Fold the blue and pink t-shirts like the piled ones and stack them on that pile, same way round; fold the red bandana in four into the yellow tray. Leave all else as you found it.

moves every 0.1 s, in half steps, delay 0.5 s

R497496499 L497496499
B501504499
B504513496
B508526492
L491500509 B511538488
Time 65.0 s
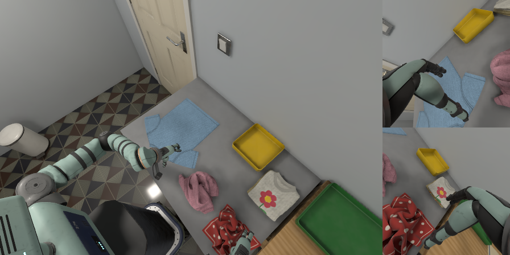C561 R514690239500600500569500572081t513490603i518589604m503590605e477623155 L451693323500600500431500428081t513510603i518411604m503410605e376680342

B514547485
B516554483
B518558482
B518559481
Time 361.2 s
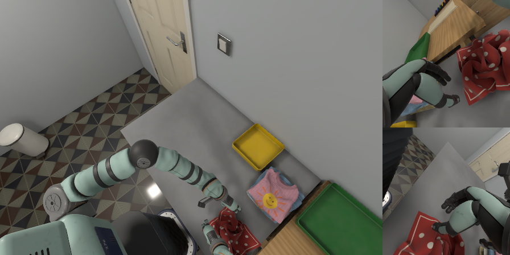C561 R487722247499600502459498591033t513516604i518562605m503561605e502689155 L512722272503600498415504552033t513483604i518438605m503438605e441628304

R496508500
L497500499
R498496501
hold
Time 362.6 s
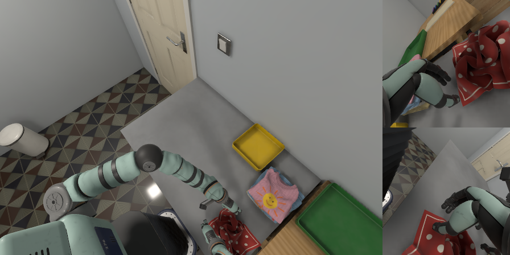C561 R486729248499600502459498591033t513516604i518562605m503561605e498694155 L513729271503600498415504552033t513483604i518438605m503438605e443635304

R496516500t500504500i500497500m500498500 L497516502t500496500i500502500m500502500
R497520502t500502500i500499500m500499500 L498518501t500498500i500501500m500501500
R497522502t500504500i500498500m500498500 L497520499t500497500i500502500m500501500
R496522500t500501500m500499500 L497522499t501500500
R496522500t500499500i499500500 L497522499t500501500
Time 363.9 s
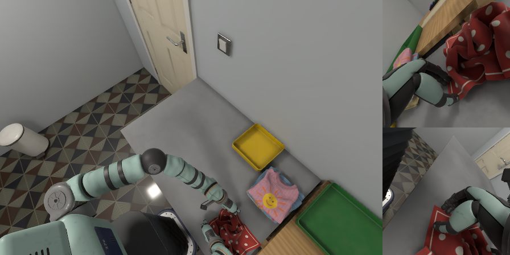C561 R485740248499600502459498591028t513519604i518560605m503559605e494700155 L513740271503600498415504552028t513481604i518440606m503440605e444645304

Rt501505499i499497499 Lt501496500i500503500m500501500
R499502498t501510498i499494499m500497499 L500500500t500499500i500501500
Rt501512498i499493499m500496499 Lt501497500i500502500m500501500
Lt501493499i500504499m500503499
Rt500504500m500497500 L497500499t500499500i500501500m500501500
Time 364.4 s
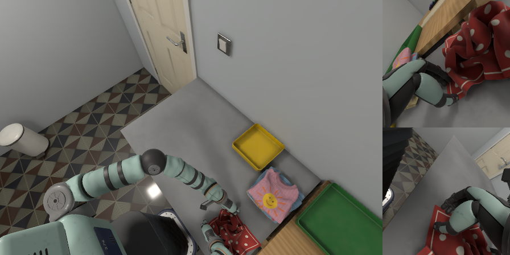C561 R485740248499600502459498591028t512518604i518559605m503559605e494700155 L513740271503600498415504552028t512480604i518440605m503440605e444645304

Rt500500501i500499500 Lt500502500i500499500
Rt500498500i500501500 L497500499t500502500i500499500
Rt500496501i501503501m500501501 Lt500497500i500502500m500501500
Rt499493502i501504501m500502501 Lt501492499i500506499m500503499
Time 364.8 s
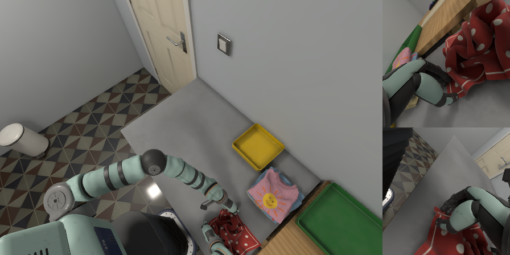C561 R485740248499600502459498591014t513528603i517553604m503556604e494700155 L513740271503600498415504552024t513478604i518442605m503441605e444645303

Rt499493502i500504501m500503501 Lt501489498i500507499m500504499
Rt499495502i500502501m500501501 Lt501487496i500509497m500505498
R499500498t500495501 L499498498t501492497i500506498m500504499
Rt500498501i500499500m500498500 Lt500496499
Rt500502500i500498500 L500496500t500500501i500500501
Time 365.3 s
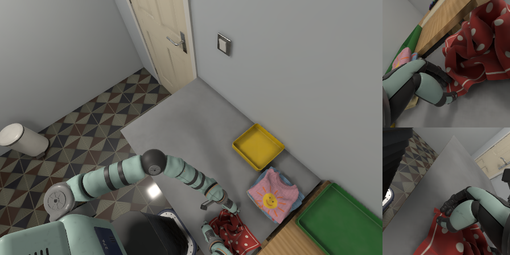C561 R485740248499600502459498591012t513529603i517552604m503554604e494700155 L513740271503600498415504552019t513475603i518444605m503443605e444646303

R499502498t500507498i500495498m500498499 Lt500501501
Rt501509498i500494498m500497499 Lt500502501m500501501
R499500498t500506499i500496499 L497498499t500503501i500499501
Rt500501500i500499500m500499500 Lt499511503i500494502m500498502
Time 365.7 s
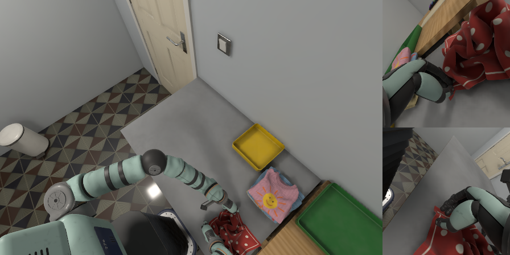C561 R485740248499600502459498591016t513526604i518555605m503555605e494700155 L513740271503600498415504552000t514463600i518453602m503448603e444646303

Lt499510503m500497501
Lt499506502i500497501m500498501
Lt499505502i500499501m500499501
Rt500501500i500499500 Lt500502501i500502500m500502500
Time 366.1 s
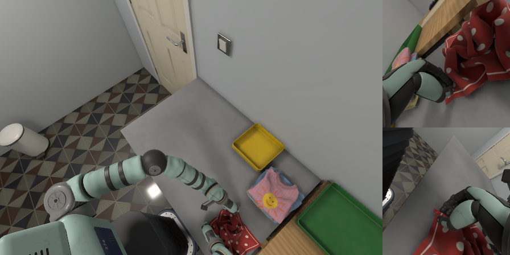C561 R486740248499600502459498591004t513533602i518549604m503552604e494700154 L514740271503600498415504552002t514465602i518452604m503449604e444646303

Rt501505498i500496499m500498500 L498500501t500497499i500503499
R499498498t501511496i500492498m500496499 L500500500t501491497i500507497m500504498
Rt502516493i499489496m500494498 Lt501485495i499510497m500505498
Lt501485495i499510497m500505498
Rt502514494 Lt501489496
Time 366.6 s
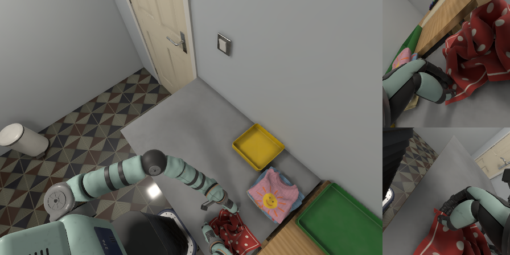C561 R486740247499600502459498591004t513533602i518549604m503551604e494700154 L514740271503600498415504552011t513471604i518448606m503448605e444646303

R497498499t503516492i500488495m501495498 L497496499t502487494i500510496m500504499
Lt500508503i501498501m500498502
Rt502516493 Lt501504502i500499500
Rt502515493 Lt501496499i499505498m500501500
